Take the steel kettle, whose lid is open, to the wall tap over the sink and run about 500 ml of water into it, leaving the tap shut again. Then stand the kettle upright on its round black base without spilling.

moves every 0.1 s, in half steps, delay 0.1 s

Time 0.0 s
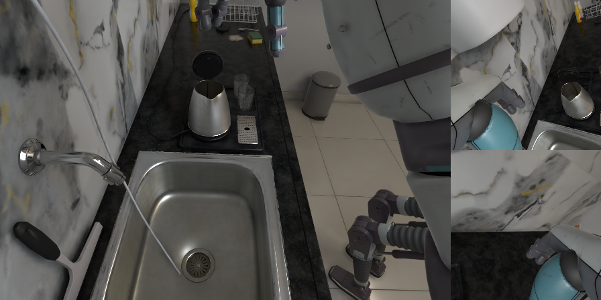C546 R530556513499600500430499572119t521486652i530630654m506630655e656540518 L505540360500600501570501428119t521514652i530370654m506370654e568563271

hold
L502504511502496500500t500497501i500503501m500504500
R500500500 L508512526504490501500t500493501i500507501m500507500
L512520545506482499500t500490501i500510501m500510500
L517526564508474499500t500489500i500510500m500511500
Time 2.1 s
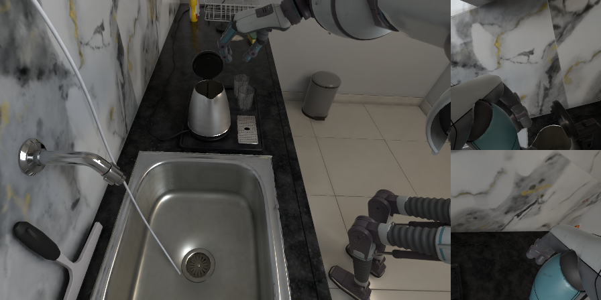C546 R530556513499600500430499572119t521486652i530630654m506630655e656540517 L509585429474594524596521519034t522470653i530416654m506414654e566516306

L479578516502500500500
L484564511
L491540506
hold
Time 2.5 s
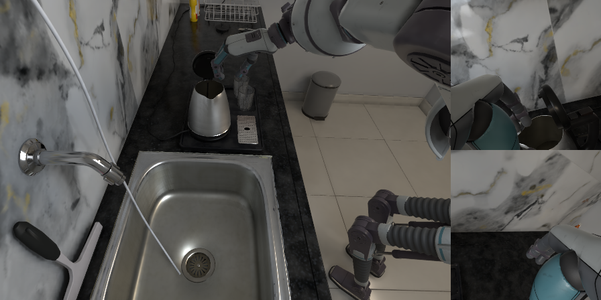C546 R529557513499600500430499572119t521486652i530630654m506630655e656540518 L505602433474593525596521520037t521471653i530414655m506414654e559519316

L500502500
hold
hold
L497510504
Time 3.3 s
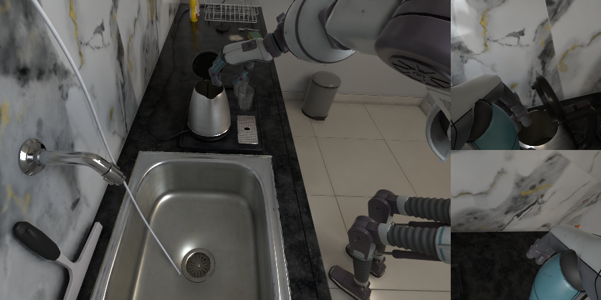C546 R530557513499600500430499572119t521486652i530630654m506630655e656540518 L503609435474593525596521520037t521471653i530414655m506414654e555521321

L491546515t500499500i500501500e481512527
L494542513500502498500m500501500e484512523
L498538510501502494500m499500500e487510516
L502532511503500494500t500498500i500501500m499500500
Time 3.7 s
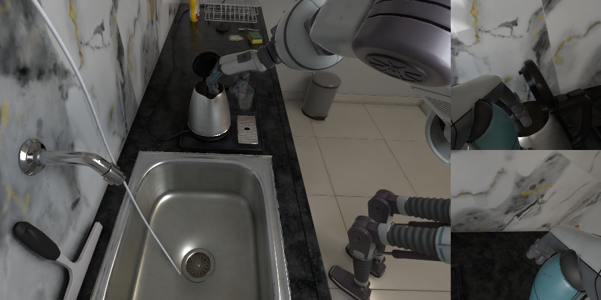C546 R530556513499600500430499572119t521486652i530630654m506630655e656540517 L501618438476594525596520519035t522470653i530414655m506414654e552523325

L504532509501500492500t500494499i500504499m500501500
L504532511501500492500t500498500i500502500
L502532511501500492500t500496499i500503499
L503532509501500492500t501489497i500508498m500504499
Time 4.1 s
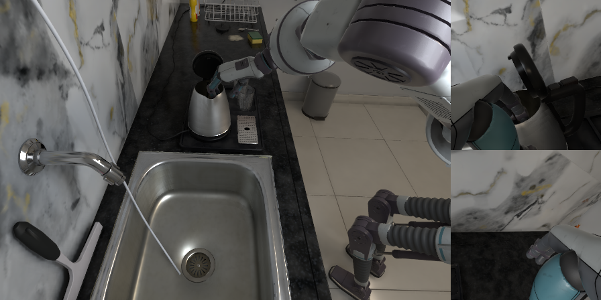C546 R530556513499600500430499572119t521486652i530630654m506630655e656540518 L502626440481595526597514519030t522466653i530417654m506415654e549526329

L504530509501500492500t500499500i500501500m500503500
L503520507501500494500t500496500i500503500
L502508502t501488497i500508498m500505499
Lt500501500i500499500m500501500
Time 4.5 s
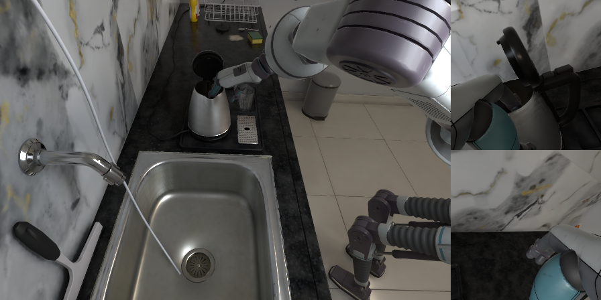C546 R530557513499600500430499572119t521486652i530630654m506630655e656540518 L503630442485595527598510520017t522459652i530423653m506419654e547528331

L500500500t499505501i500497501
Li500498502m500502501
Lt499505502i500501501m500504501
Li500504500
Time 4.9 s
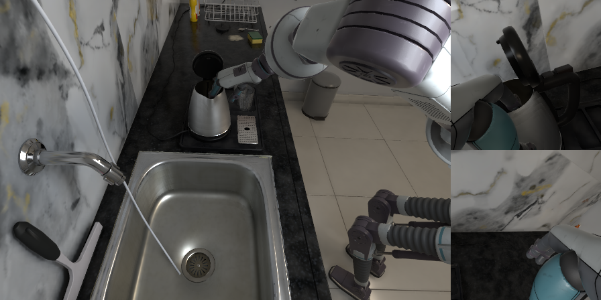C546 R530556513499600500430499572119t521486652i530630654m506630655e656540518 L503630442485595527598510520021t521463653i530422654m506420654e547528331

Li500505500m500505500
Lm500506500
Li500504500m500506500
Li500505500m500506500
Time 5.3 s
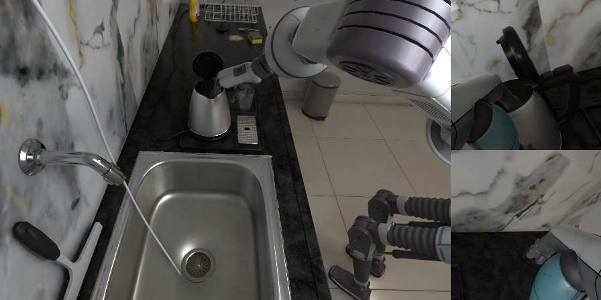C546 R530556513499600500430499572119t521486652i530630654m506630655e656540518 L503630442485595527598510520017t521465654i530427655m506428655e547528331

Li500505500m500506500
Li500505500m500506500
Li500505500
Lt501491498i500503499m500502499
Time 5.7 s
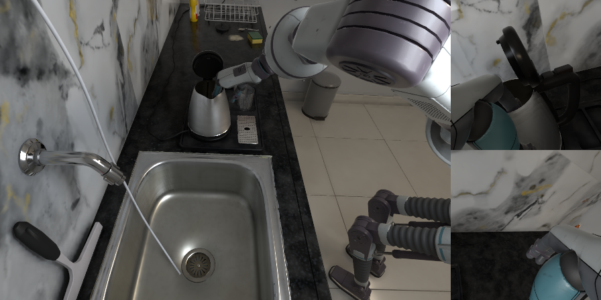C546 R530556513499600500430499572119t521486652i530630654m506630655e656540518 L503630442485595527598510519011t521465654i530433655m506435655e547528331

Lt502479495i500510496m500505497
Lt504467489i499518491m501508495
Lt504467486i499522489m501510494
hold
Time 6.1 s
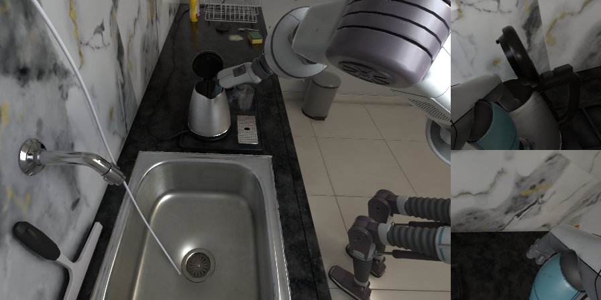C546 R530557513499600500430499572119t521486652i530630654m506630655e656540518 L503631442485595527598509519000t522455652i529435654m506437653e547528331

Lt504468486i500524489m501511495
hold
L500496500
L500490500
L500480500
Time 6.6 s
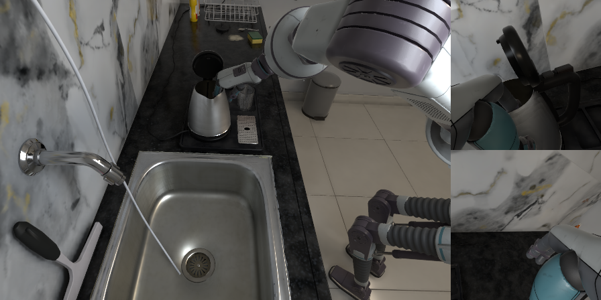C546 R529557513499600500430499572119t521486652i530630654m506630655e656540518 L503630442486595527598509520000t523455652i530436654m507438654e547528331

L502466500
L502454500
L502446500
L502452500
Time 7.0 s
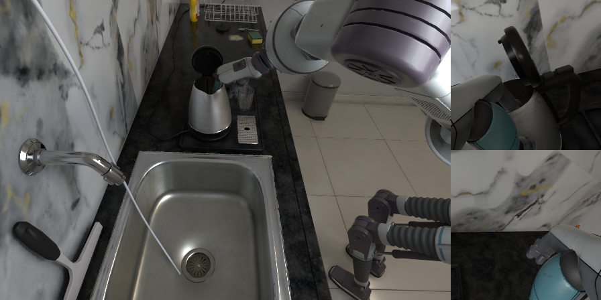C546 R529557513499600500430500572119t521486652i530630654m506630655e656540518 L503625442486595527598508520000t522455652i530436654m507438654e549526329

L502472498
L500488500
hold
hold
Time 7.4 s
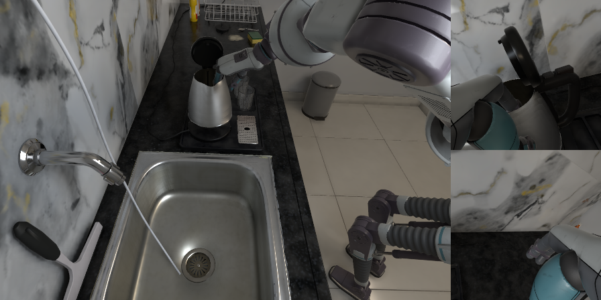C546 R529557513499600500430500572119t521486652i530630654m506630655e656540518 L503619442486595527598508519000t522455652i530436654m507438653e551524327

L505496483501494504500
L508498465501486506500
L511500449501478506500e508494487
L511500439499472504500e511492486
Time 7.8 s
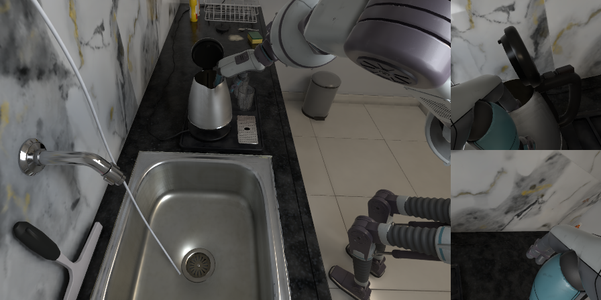C546 R529557513499600500430500572119t521486652i530630654m506630655e656540518 L504620438484595526597509524000t522455652i530436654m507438654e551524326

L513500427499466504500e512496478
L513504415499464506500e511500472
L507504406499470506500e511512449
L500504400499480504500e516526426
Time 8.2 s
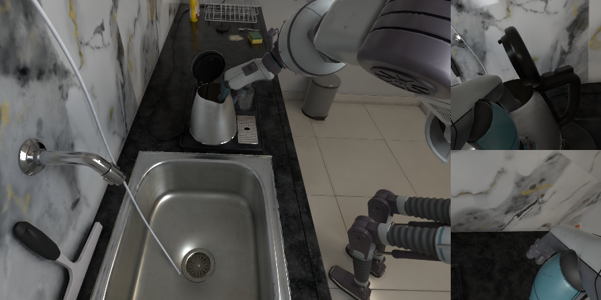C546 R529557513499600500430500572119t521486652i530630654m506630655e656540517 L506621420476595522587511548000t522455652i530436654m507438654e554526316

L491506405498494502500e521538408
L483506416498504502500e524550403
L481506423497508504500e531542410
L482506430499510504500e547500433
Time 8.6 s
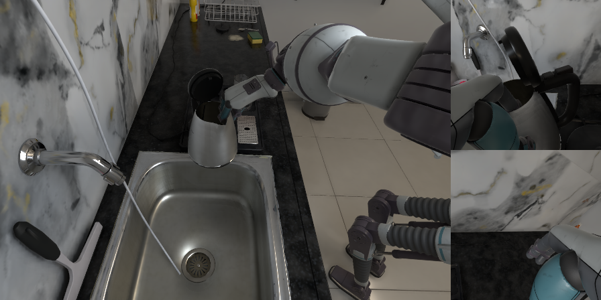C546 R529557513499600500430499572119t521486652i530630654m506630655e656540518 L504623401476595521585510551000t523455652i530436654m507438653e560536295

L484504432499510504500e560464452
L483504426497512504500e565462453
L481508415497512504500e567476447
L480518409500510502500e564484451
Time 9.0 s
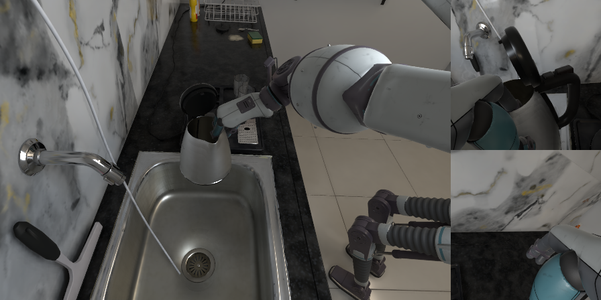C546 R529557513499600500430500572119t521486652i530630654m506630655e656540518 L500626388477595523589511544000t523455652i530436654m507439653e569531287

L485538414e545492463
L493558424499498504500e523506476
L503576440499492504500
L509588451499488504500
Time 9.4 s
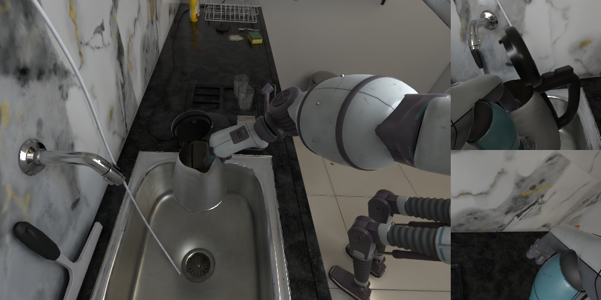C546 R529556512499600500430499572119t521486652i530630654m506630655e656540518 L497637367478595524590511541000t523455652i530436654m507438653e579531277

L508590455499486504500
L508588457499486504500
L510588455498488502500
L512584457498488502500e471546505
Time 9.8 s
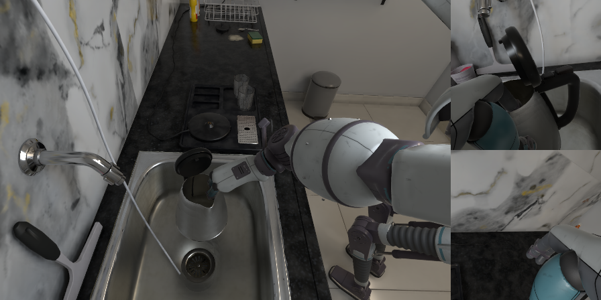C546 R529557513499600500430499572119t521486652i530630654m506630655e656540518 L498655359476594522587511549000t523455652i530436654m507439653e575540276

L511576461499488504500
L510564469499490504500
L506548477499492504500
L505532483498494502500
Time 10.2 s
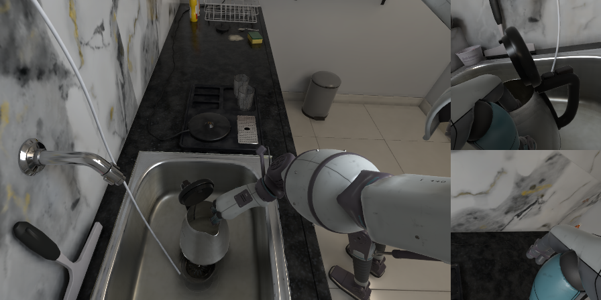C546 R529557513499600500430499572119t521486652i530630654m506630655e656540518 L501674350474595520582511556000t523455652i530436654m507439653e569551275

L504512491
hold
L502494500499500504500
hold
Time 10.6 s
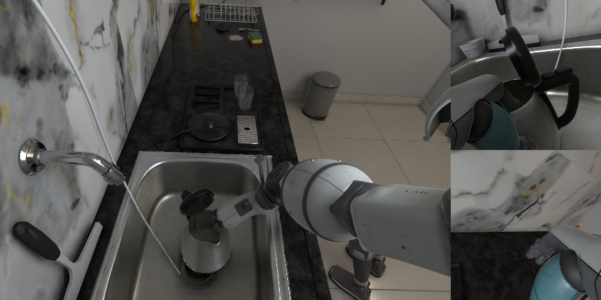C546 R529557513499600500430499572119t521486652i530630654m506630655e656540518 L501677348474595519581511558000t523455652i530436654m507439653e568552275

hold
L496506487499504504500
L492518476499508506500
L491522470501510508500
